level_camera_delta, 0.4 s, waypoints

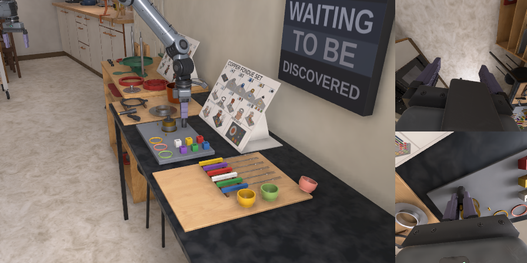R -55 556 1411, 0 100 0, 16 0 -99, 15. L -993 372 1971, 0 100 0, 100 0 3, 94. Base. Camera 633, 0 41 91, 100 -1 0

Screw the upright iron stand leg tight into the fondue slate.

R501500500500595500493 L501500500
